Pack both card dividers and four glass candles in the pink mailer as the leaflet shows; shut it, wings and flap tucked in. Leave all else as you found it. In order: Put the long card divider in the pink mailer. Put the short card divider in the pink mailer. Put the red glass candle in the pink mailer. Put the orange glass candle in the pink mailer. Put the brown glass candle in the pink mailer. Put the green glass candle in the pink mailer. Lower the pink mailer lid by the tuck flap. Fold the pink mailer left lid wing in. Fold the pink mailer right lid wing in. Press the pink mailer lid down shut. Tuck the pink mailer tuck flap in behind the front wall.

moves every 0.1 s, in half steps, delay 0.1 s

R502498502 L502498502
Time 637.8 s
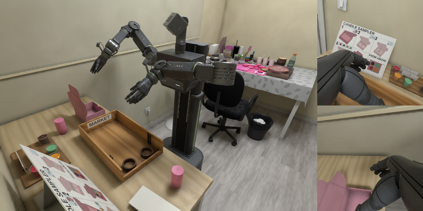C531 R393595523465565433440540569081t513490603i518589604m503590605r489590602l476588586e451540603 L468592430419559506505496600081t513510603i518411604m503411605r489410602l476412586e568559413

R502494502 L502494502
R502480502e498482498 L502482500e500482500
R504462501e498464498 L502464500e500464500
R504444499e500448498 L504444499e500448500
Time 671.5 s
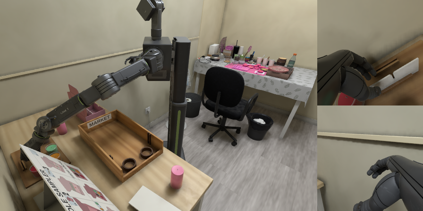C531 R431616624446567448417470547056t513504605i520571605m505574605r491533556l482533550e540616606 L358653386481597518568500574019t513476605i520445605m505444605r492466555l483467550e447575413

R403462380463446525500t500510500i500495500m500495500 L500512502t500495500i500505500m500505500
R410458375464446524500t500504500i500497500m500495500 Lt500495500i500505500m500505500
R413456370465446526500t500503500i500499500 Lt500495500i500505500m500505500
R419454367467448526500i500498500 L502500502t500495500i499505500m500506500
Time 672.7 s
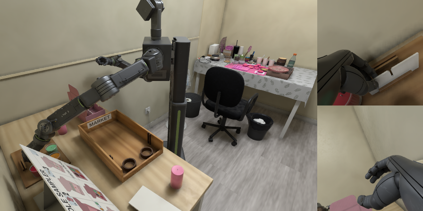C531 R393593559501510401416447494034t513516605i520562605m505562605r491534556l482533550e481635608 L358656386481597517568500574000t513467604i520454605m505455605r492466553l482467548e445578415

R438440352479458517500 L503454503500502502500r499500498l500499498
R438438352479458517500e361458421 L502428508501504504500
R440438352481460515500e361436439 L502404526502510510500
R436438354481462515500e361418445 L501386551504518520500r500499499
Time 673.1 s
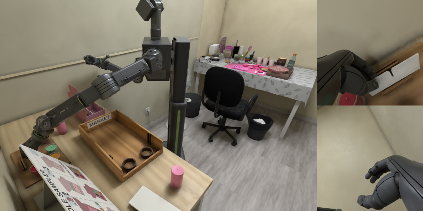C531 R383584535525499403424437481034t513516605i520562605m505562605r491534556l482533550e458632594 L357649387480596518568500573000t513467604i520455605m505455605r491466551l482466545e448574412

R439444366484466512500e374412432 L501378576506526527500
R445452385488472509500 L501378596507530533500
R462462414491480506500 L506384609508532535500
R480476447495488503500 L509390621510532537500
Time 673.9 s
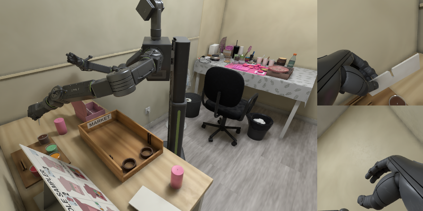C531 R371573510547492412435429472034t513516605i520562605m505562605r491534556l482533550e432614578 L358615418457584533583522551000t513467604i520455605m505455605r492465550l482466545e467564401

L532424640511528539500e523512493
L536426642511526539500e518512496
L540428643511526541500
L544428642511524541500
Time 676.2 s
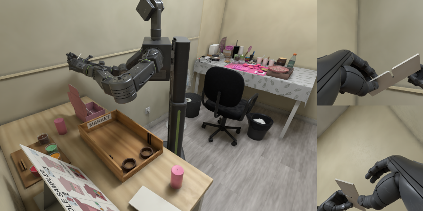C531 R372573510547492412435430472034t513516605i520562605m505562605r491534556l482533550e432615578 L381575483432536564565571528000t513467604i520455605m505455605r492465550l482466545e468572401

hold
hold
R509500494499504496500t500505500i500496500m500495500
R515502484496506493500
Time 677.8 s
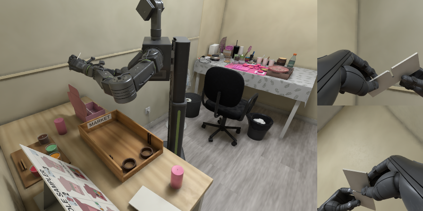C531 R377573501542488410430433477001t513532605i520546605m505544606r491534556l482533550e438620574 L381575483432536564565571528000t513467604i520455605m505455605r492465550l482466545e468572401

Rt500509497i499499499m500496498r500500498l500500499
Rl501500498
Ri499497499m499495498r500500497
Rl501500498
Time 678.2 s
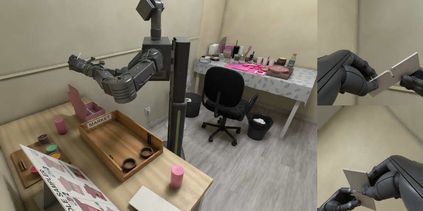C531 R377573501542488410430433477000t513533605i520546605m506544606r492533554l483533548e438620574 L381575483432536564565571528000t513467604i520455605m505455605r492465550l482466545e468572401

Rr500500498l500500498 Lt501496499m500501499
Lt500499500i500501500m500501500
R501500504r500501498l500501499 L502498502t500501500i500499500m500499500
L504498501t500501500i500499500m500499500
R501498506 L506496499t500502500i500498500m500498500
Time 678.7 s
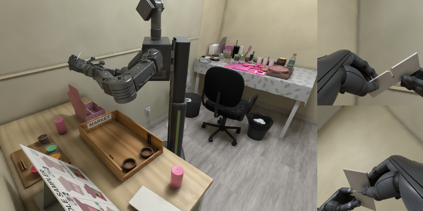C531 R377573501542488410430433477000t513533605i519545606m505544606r492534551l482533546e438620574 L381575483432536564565571528002t513468605i520454606m505454605r492465550l482466545e468572401

R501498506 L514492491t500502500i500497500m500497500
R501498506 L525486482t500505500i500494500m500493500r500500501l500500501
R501498506 L537480471t500511500i500489500m500489500r500500502
R503500505500500502500 L543472464500502500500t500513500i500487500m500487500r500500503l500500502
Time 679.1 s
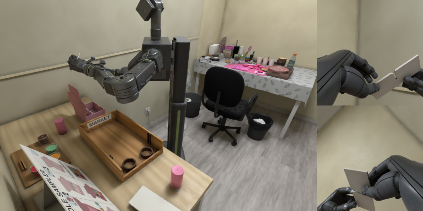C531 R376573502542488410430433477000t513533605i519545606m505544606r492534551l482534546e438620574 L383574481432536564565571528011t513472605i520449606m505449605r492465550l482466546e471571400

R508512506503498514500 L534460468498512500500l500500502
R513528505509496529500 L520450479496518501500
R522544505516494546500 L510450492498508500500r500500502l500500501
R528558506521492559500e479478523 L508458500500492500500l500500501
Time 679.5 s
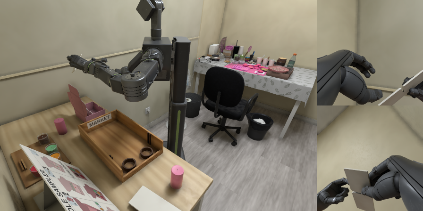C531 R378576502543494410436427474000t513533605i520545606m505544606r492534551l482534546e437620574 L388568476436537567566571524033t513484605i520438606m505438605r492465553l482466548e480567397

R533566509523490567500e471470543 L507472505502486500500
R535570509524490570500e466462557
R535572509526490572500e465458561 Lr500501501l501500501
R532574507527490574500e467454561
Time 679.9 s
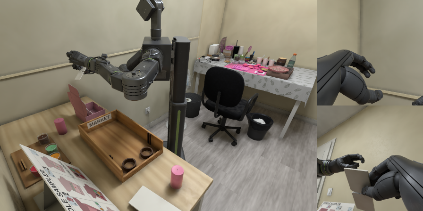C531 R382586502545518413462415463000t513533605i520545606m505544606r492534551l482534546e434616580 L388564476433537564565571528034t513484605i520438606m505438605r492465555l481466549e481566397

R532576505527490574500e473458551
R530578504527488574500e479466535 Ll500501501
R529580500526490572500e487478523
R526580498526490572500
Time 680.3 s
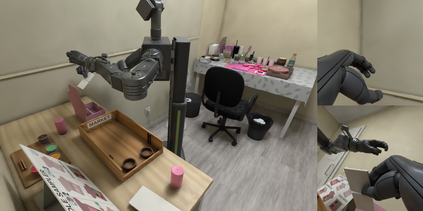C531 R387599503536547420499414449000t513533605i520545606m505544606r492534551l482534546e430610588 L388564476432537564565571528034t513484605i520438606m505438605r492466556l482467550e481566397

R523580495526490572500
R521582491527490574500
R516584490527490574500
R513584487526490572500
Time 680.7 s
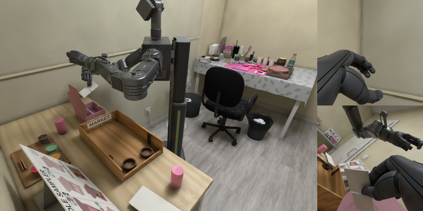C531 R390615502513571431538432437000t513533605i520545606m505544606r492534551l482534546e429609591 L388564476432537564565571528034t513484605i520438606m505438605r492466556l482467550e481566397

R511584485526490572500
R509586484526490572500
R506586482526490572500e501500504
R504584481525492572500
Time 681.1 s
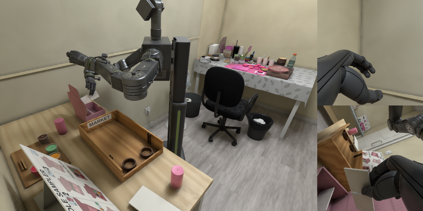C531 R390630499486581443563463432000t513533605i520545606m505544606r492534551l482534546e430609592 L388564476432537564565571528034t513484605i520438606m505438605r492466556l482467550e480566397

R502574481523492565500
R501562485518494553500
R502540489512496534500
R501520496506498519500
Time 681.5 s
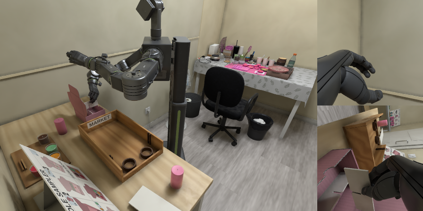C531 R389642496460578452573495432000t513533605i520545606m505544606r492534551l482534546e431610592 L388564476432537564565571528034t513484605i520438606m505438605r492466556l482467550e480566397

hold
hold
hold
hold
R500508502500486500500
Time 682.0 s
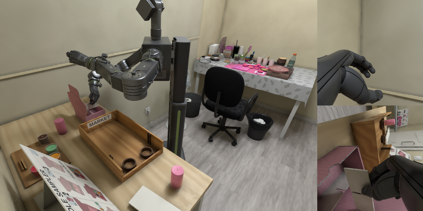C531 R389643496457577453574500433000t513533605i520545606m505544606r492534551l482534546e431610592 L388564476432537564565571528034t513484605i520438606m505438605r492466556l482467550e480566397

R500516502500472500500
R500522502498472500500
R502524502
R501524504
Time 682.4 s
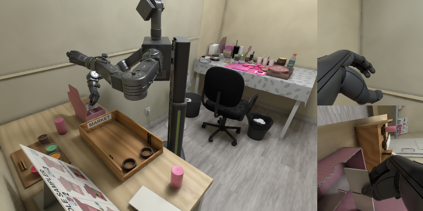C531 R389645496462577449581500441000t513533605i520545606m505544606r492534551l482534546e430610589 L388564476432537564565571528034t513484605i520438606m505438605r492466556l482467550e480566397

R499524506500498500500
R496524509
R494524510m500495497r500501499l500500499
R495528507
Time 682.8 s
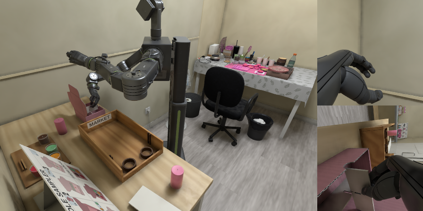C531 R389649496463576447582500443000t513533605i520545606m505544606r492534551l482534546e431611588 L389564476432537564565571528034t513484605i520438606m505438605r492466556l482467550e480566397

R499532506
R502538508
R502540510
R502530508
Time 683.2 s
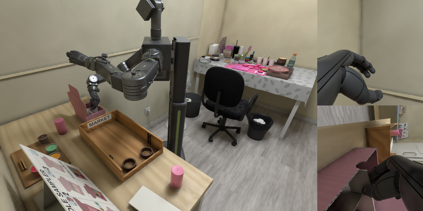C531 R388654497463577447582500443000t513533605i520545606m505543606r492535550l482534545e432613587 L388564476432537564565571528034t513484605i520438606m505438605r492466556l482467550e480566397

hold
hold
R502502502
hold
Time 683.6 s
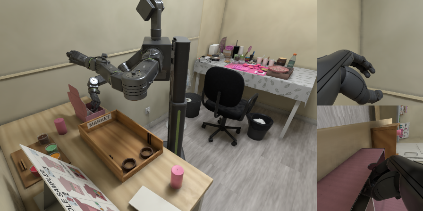C531 R388659498463577447582500443000t513533605i520545606m505543606r492535550l482534545e433614586 L388564476432537564565571528034t513484605i520438606m505438605r492466556l482467550e480566397

hold
hold
Lt500503501i499496501m500503498
Lt500511501i497487501m499514489
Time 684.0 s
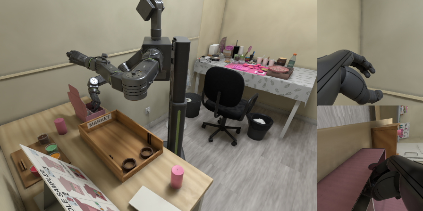C531 R388659498463577447582500443000t513533605i520545606m505543606r492535550l482534545e433614586 L389564476432537564565571528034t513484605i520438606m505438605r492466556l482467550e480566397

Lt500519500i495481500m499524473
Lt500522498i495481498m500520466
Li495486497m501510474
Lt500508498m501502485
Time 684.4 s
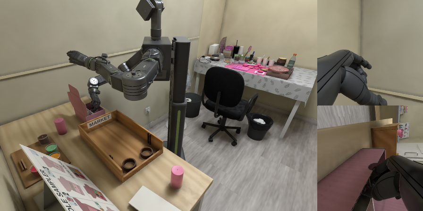C531 R388659498463577447582500443000t513533605i520545606m505543606r492535550l482534545e433614586 L388564476432537564565571528050t512502605i515418606m504461578r492466556l482467550e480566397

Lm500500493
hold
Rt500506498i500498499m500496498 L500502500t500494501i500503501
Rt500502500i500499500m500499500 L486512483500492490500t500491501i500508501
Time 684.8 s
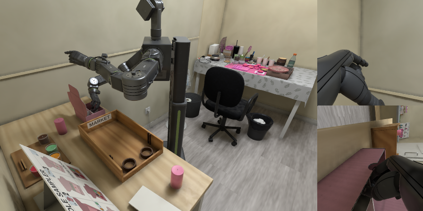C531 R388659498463577447582500443000t513533605i520545606m505543606r492535550l482534545e433614586 L388564476432537564565571528061t512510603i512411604m505463563r492466556l482467550e480566397

R500496502t500499500i500501500m500501500 L466528460500484480500t500492501i500511501
Rt500499500i500501500m500501500 L448546432498474466500t500494500i500506500
R500492502t500498500i500502500m500502500 L437562410497466458500t500499500
R502474502t500498500i500503500m500502500 L435574394497460451500t500493501i500506501m500500499r500500499l500500499
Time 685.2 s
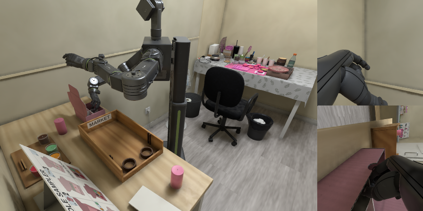C531 R388659498463577447582500443002t513531605i520546606m506545606r492535550l482534545e433614586 L384568471432543559569565533046t513501605i512421605m505463563r492466556l482467550e480566397

R505452505t500495500i500506500m500507500r500500501l500500501 L441582384497458449500t500498500i500503500m500501500r500499500l501500500
R516422515t500491499i500510499m500512499r500500502e486476538 L450586380497458449500t500495500i500505500m500500499r500500499l501500499
R533404529t500487499i500514500m500515499l500500501e489472560 L458588378495458452500t500495500i500505500m500500497r500500498l500500498
R563408553498500502500i500510500r500500502l500500501e508478590 L466590376495458452500t500501500i500498500m500500501r500500501l500500501
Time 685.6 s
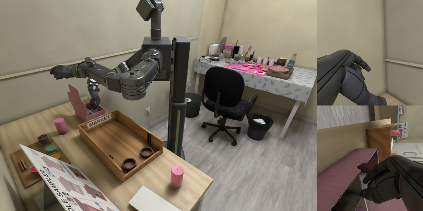C531 R388652498463577447582500443014t513526605i520552605m506552606r492535551l482534546e432613589 L373581452435562544575546548039t513496605i512426605m505464562r492466555l482467550e479566397

R596426579l500500501 L472594375496458454500m500500501r500500501l500500501
R620456596t500498500r500500502l500500501 L478596374494458456500m500500502
R632482602500498498500l500500501 L484596374494458456500e469502507
R623500591r500500502l500500501 L488598374495458458500e465500508
